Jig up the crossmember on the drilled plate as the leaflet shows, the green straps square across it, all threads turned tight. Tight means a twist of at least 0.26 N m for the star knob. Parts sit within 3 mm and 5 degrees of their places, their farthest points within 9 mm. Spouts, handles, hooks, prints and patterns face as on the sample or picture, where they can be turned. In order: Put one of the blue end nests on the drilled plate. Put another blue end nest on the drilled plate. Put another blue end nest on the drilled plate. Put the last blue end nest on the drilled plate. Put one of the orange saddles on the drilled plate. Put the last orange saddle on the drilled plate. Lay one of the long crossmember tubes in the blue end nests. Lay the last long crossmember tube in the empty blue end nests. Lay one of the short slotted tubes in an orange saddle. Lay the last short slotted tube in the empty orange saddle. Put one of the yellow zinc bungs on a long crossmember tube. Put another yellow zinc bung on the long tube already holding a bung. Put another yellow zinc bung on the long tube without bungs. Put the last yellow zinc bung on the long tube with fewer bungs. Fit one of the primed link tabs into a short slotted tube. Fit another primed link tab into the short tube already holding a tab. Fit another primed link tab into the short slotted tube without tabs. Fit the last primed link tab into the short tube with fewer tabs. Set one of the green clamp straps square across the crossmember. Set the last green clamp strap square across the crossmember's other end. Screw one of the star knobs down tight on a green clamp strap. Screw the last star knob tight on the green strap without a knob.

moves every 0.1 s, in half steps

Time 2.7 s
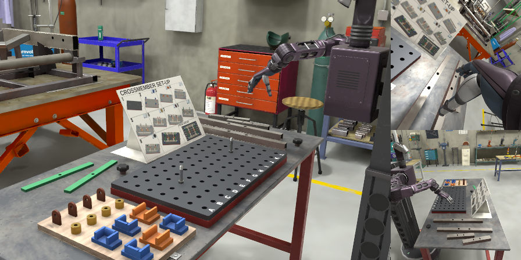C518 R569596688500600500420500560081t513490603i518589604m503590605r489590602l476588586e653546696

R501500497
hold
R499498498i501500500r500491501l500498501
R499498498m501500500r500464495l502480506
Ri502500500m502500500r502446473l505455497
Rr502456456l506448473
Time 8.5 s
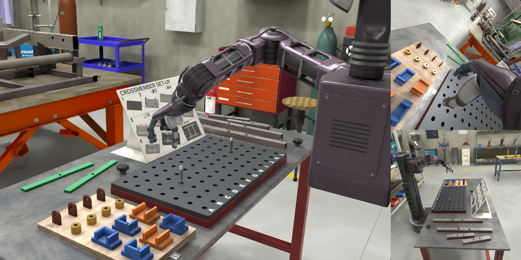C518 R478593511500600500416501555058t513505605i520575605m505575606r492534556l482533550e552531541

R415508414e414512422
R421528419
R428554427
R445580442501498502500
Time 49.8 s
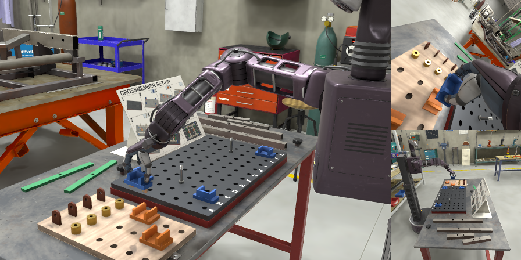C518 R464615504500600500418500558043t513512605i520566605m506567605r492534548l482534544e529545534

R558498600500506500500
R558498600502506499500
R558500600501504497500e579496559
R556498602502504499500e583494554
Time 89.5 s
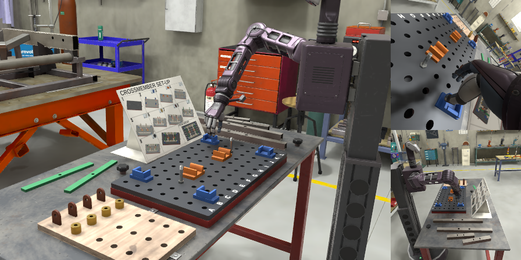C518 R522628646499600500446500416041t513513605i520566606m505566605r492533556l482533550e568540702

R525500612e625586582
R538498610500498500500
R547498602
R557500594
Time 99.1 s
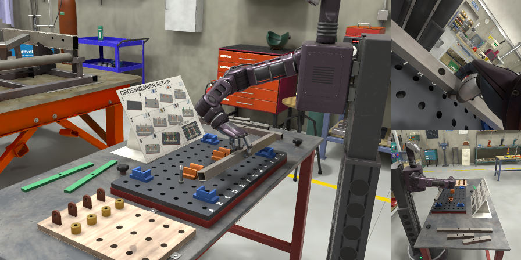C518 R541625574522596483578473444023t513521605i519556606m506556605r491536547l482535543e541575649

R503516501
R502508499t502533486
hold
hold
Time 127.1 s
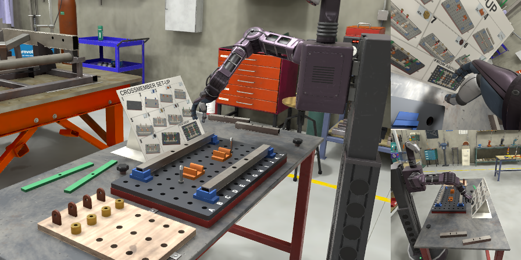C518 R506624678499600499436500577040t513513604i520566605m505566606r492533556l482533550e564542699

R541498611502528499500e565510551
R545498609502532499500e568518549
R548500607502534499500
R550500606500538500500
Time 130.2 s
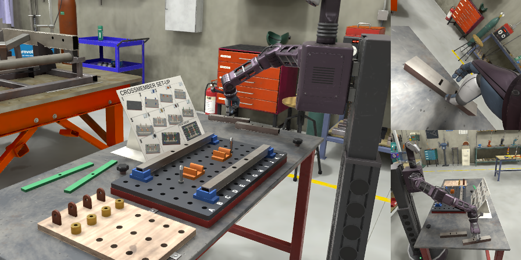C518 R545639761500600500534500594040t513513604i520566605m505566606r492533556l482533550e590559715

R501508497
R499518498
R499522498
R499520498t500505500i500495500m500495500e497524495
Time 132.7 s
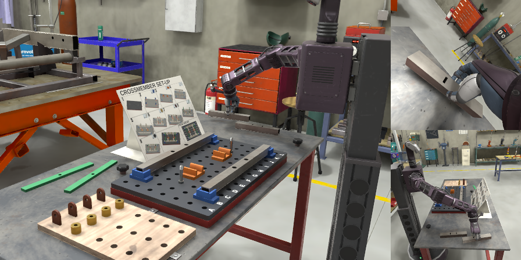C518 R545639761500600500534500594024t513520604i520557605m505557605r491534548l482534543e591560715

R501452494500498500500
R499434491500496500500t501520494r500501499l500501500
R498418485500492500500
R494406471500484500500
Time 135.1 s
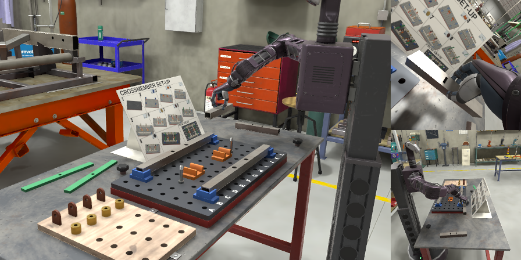C518 R527614689497600502411497546024t513520604i520557605m505557605r492535548l482535543e600549718

R494496423502458499500e475492494
R494496423501458502500e475490494
R497496424501458502500
R499498423502458499500
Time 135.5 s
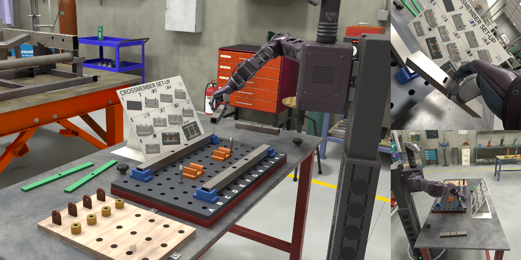C518 R526614674496600503402496519024t513520604i520557605m505557605r492535548l482535543e594547716

R501496422502458499500
R501496422502458499500
R501496422502458499500e459492483
R502498423502458499500e459488483
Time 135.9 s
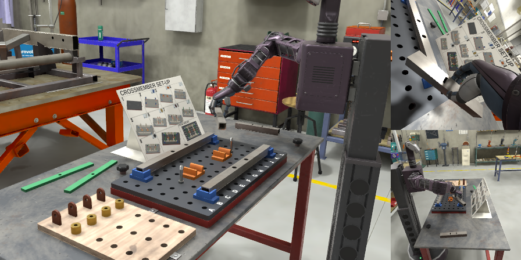C518 R526614659496600503401497490024t513520604i520557605m505557605r492535548l482535543e587547714

R502498423503458501500e458490482
R502498421503458501500e453490478
R502496421502458499500t500520494i498492498m501489496r500501499e451488474
R503496422502458499500e450486470
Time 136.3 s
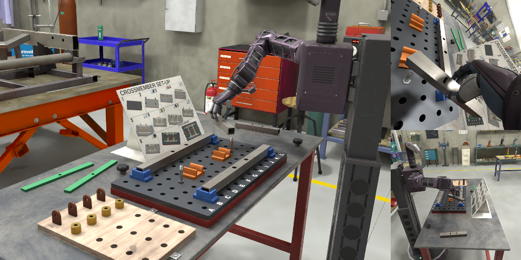C518 R526614644496600504408497461024t512520604i520557605m506557605r492535547l482535543e577544709

R502498423502458499500e449484468
R502498423502458499500e448486462
R502496423502460499500e448484459
R503496425502460499500e450484454
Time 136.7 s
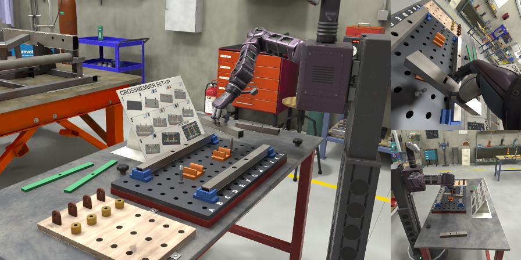C518 R526614629495600504422499437024t511520604i519557605m507557605r492536547l482535543e566542701

R503496432503464501500e454482453
R501500438503466501500e458484455
R503502444502470499500e464486461
R501504452502474499500e467490459
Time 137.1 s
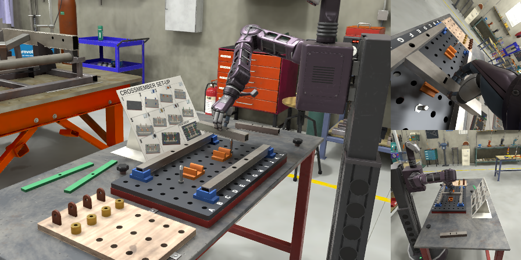C518 R526614618495600505438501421024t511520604i519557605m507557605r492536547l482535543e558539693

R502508458500478500500t503520494e472494463
R502514466500482500500
R501512476500488500500
hold
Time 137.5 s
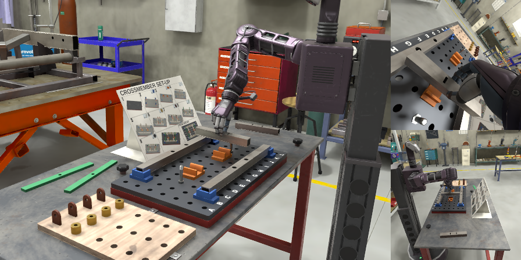C518 R526617612494600505448501415024t513520604i519557605m507557605r492536547l482535543e553538686

R501500494
hold
hold
R502506496
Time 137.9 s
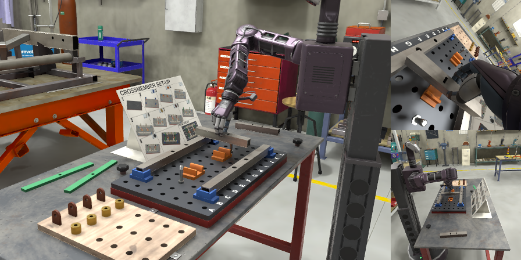C518 R526617612494600504448501415024t513520604i519557605m507557605r492536547l482535543e552539686

R502512496
R502512496
R501506497
hold
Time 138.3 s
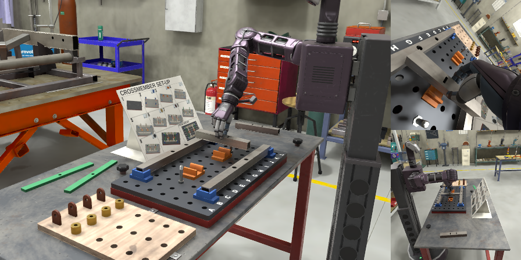C518 R526620612494600504447501415024t513520604i519557605m507557605r492536547l482535543e552541686

hold
hold
hold
hold
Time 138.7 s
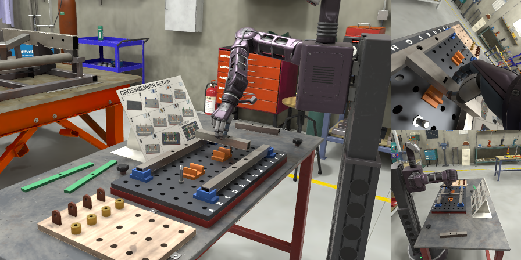C518 R526620612494600504447501415024t513520604i519557605m507557605r492536547l482535543e552542686

R502506499502500503500
R503514498504500507500i500492498m498488495
R502520496
R504518495
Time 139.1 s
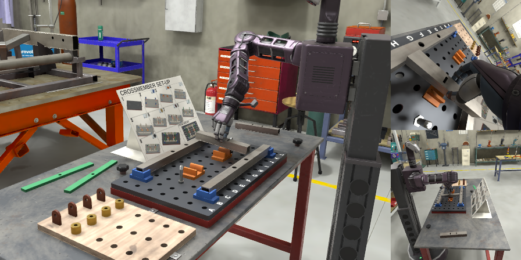C518 R527623612491599506447501415024t513520604i520557605m505557605r492536547l482535543e552545686

R506512494
R507506493
R504504495497500495500
R499508498495500492500
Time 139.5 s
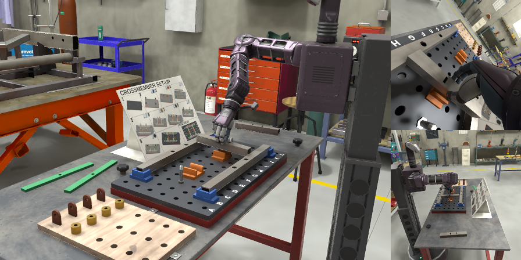C518 R527625611493600505447501415024t513520604i520557605m505557605r492536547l482535543e551548686

R497512502495500492500
R497516502496500493500
R500520500
R501522497
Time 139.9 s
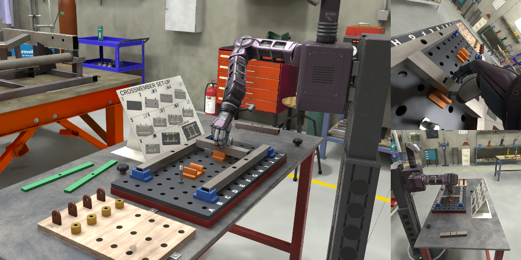C518 R527629612498600502447501415024t513520604i520557605m505557605r492536547l482535543e551549686

R502520496
R501512497
hold
hold
hold
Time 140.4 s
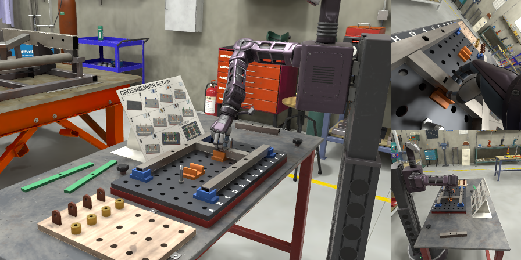C518 R527632611497600502447501415024t513520604i520557605m505557605r492536547l482535543e551552686

hold
hold
R501500497
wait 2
Rt500516496i499494499m500491497
R501500497t500505499i500498500m500497499
Rt500499500i500501500m500501500
Rt500497500i500504500m500503500
Rt500496500i500506500m500505500
Rt500496500i500507500m500506500r500500503l500498502
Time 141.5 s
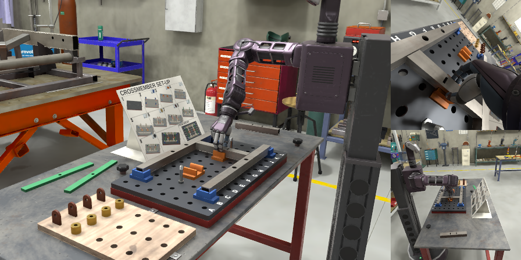C518 R527632611497600502447500415031t513517604i520560605m505559605r492536547l482535543e551553686

Ri500507500r500499503l500499502
Rt500499500r500498506l500498504
Ri500499500r500500504
Rt500501500r500500503e508522509
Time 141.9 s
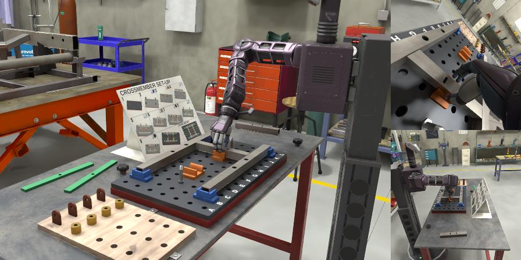C518 R527632611497600502447501415038t513514604i520566605m505564605r492534552l482533547e551553686

Rr500500502l500500501e520546525
Rl500500501e528568525
Rr500500502e530572521
Rl501500501e532574518
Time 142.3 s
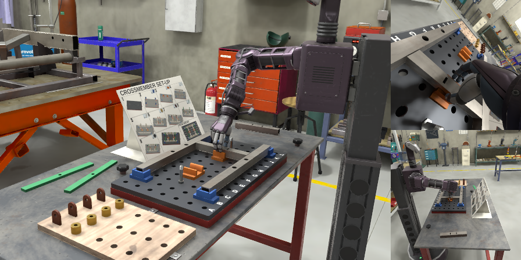C518 R527632611498600502447501415037t513515605i520564605m505564605r492534554l482533548e556563691

Rr500500501l501500501e535576514
R502498499t500498500i500501500m500501500l500500501e532566510
R501480502l500500501e521530511
R499460513500496500500m500501500l500500501
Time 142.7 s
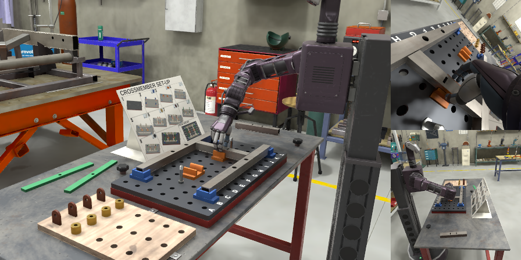C518 R527631612498600502447501415038t513514604i520564605m505565605r492534555l482533549e561575693

R493454542500486500500
R488462576500478500500
R487480593499476498500
R485496589499476498500
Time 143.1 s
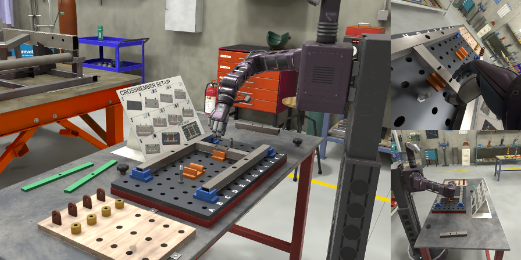C518 R525623625498600502458501409039t513513604i520565605m505565605r492534555l482533550e567565701

R490514563499482498500
R493524538500488500500
R499520517
R500508504
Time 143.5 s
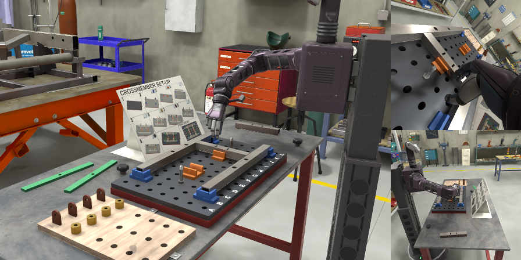C518 R523627634498600501467500406039t513513604i520565605m505565605r492534555l482533550e572565705

hold
hold
B500499496
B500498486
B500496472
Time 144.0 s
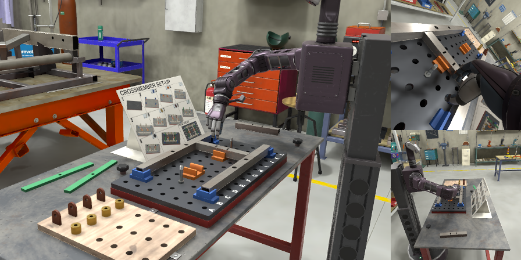C518 R524627636498600501465500406039t513513604i520565605m505565605r492534555l482533550e573565706

B500494458
B499492446
B499490436
B499489429
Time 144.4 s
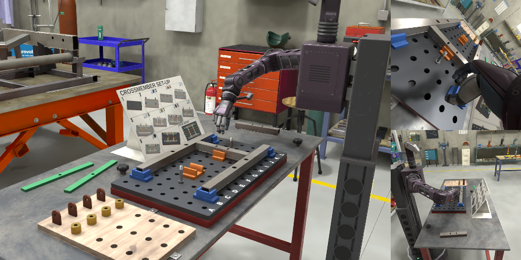C518 R531627650498600501454500411039t513513604i520565605m505565605r492534555l482533550e592565714

B500489426
B499489426
B499489431
B499490437
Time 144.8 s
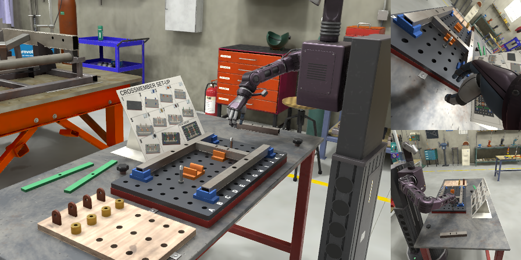C518 R548627675498600502434500425039t513513604i520565605m505565605r492534555l482533550e619565722

B500492447
B500494459
B500496473
B500498488
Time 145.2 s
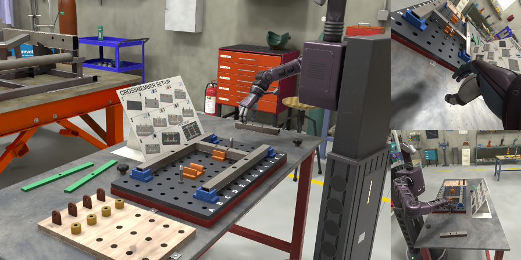C518 R559627686499600502425500434039t513513604i520565605m505565605r492534555l482533550e636565723

hold
hold
hold
hold
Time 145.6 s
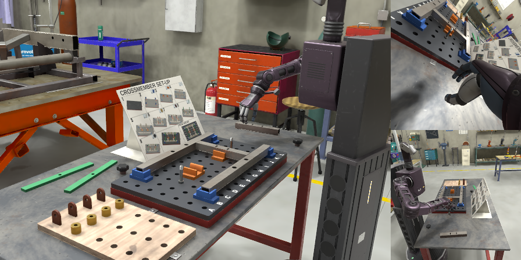C518 R560627686499600502424500435039t513513604i520565605m505565605r492534555l482533550e637565724

R508490516500494500500
R515484540500488500500
R527484570499480498500
R538490594499474498500
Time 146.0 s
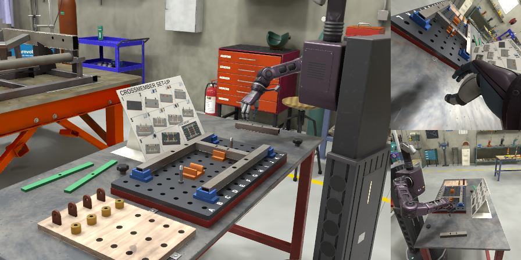C518 R562625692499600502428500431039t513513604i520565605m505565605r492534555l482533550e641564724

R542496606499470498500
R543504610500468500500
R542518606499468498500
R538534599499470498500e482516497
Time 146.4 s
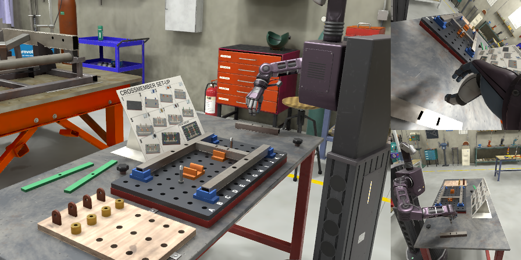C518 R572625716499600500446500416039t513513604i520565605m505565605r492534555l482533550e645566724

R528552572500476500500e472522496
R517560546502484499500
R508554521502492499500
R504538507
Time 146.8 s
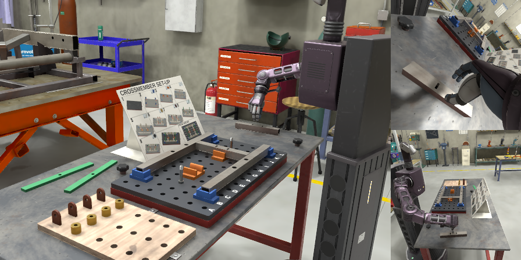C518 R576636727500600499456499410039t513513604i520565605m505565605r492534555l482533550e640571722

R502524499
R501512497
hold
R499500498
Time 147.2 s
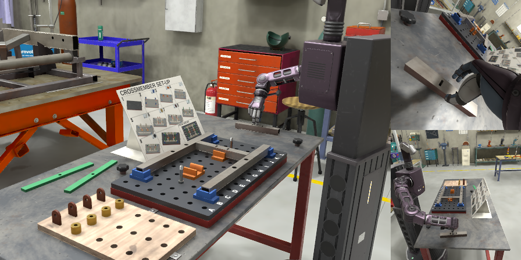C518 R576639727499600499456499410039t513513604i520565605m505565605r492534555l482533550e639573722

hold
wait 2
R499508498
R499520498502500499500
R499524498
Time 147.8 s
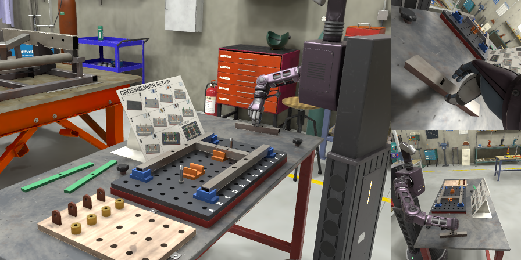C518 R576642727500600500456500410039t513513604i520565605m505565605r492534555l482533550e638574722

R499520498t500505500i500496500m500495500
R499514498
Rt500505500i500496500m500495500
Rt500505500i500496500m500495500
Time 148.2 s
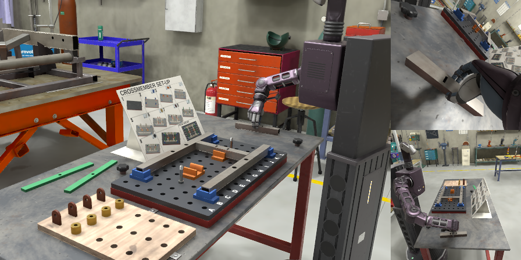C518 R576645727500600500456500410030t513518605i520560605m505560605r492534555l482533550e637576721

Rt500504500i500496500m500495500
Rt500504500i500496500m500498500
Rt500501499i500501500
Rt501509498i499497499m500496498r500500499l500500499
Rt501517495i499493498m500492496r500500497l500500498
Rt502521494i499490498m500489496l501500498
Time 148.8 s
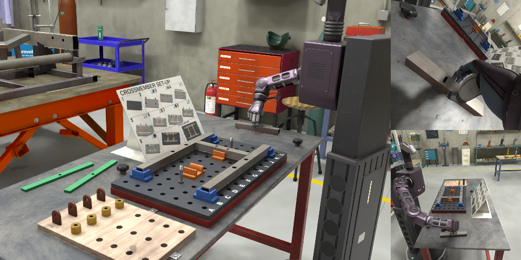C518 R576645727500600500456500410025t513521604i520558605m505558605r492534554l482533548e637576721

Rl501501498
R501492497r500500498l501501498
R501484497r500500498
R499474498r500500498l500500498
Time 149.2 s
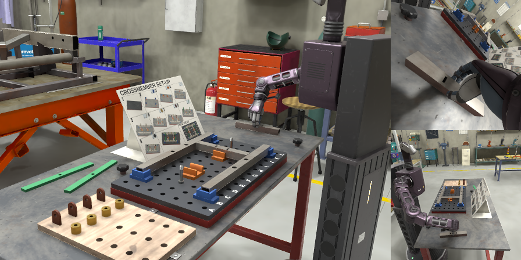C518 R576643727500600500456500410024t513521604i520558605m506558605r492534551l483534546e637575721

R499468498r500500498l500500498
R501474497
Rr500500498l500500498
hold
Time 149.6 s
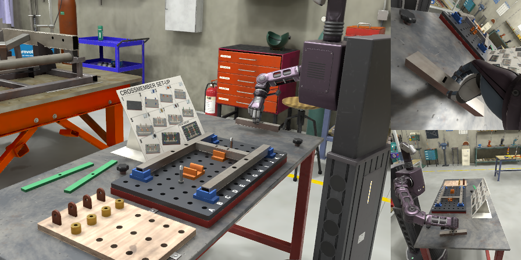C518 R576640727500600500456500410024t513521604i520558605m506558605r492534549l482534544e639573722

hold
R501484497r500501499l500501499
R501468497e504482507
R501450497e514468508
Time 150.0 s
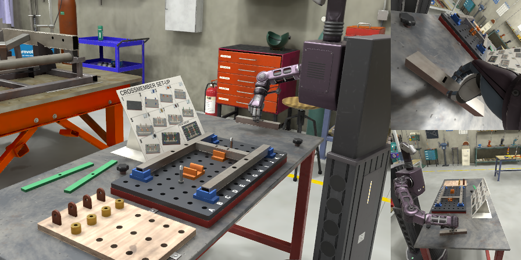C518 R576636727500600500456500410024t513521604i520558605m506558605r492535548l482535543e639572722

R501440497
R501432497r499501499
R499428498e508454509
R501434497e505456508
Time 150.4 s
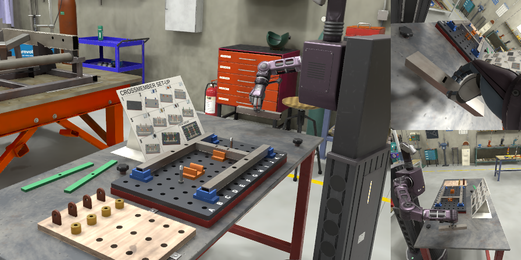C518 R576623727500600500456500410024t513521604i520558605m506558605r491536547l482535543e642564724

R500440496e506460506
R500450496e505464504
R501460497e502470503
R499474498
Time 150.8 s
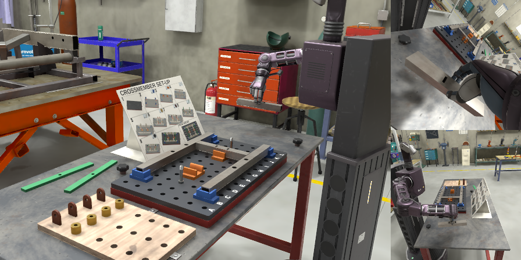C518 R576615727500600500456500410024t513521604i520558605m506558605r491536547l482535543e643557725

hold
hold
hold
hold
B499503500
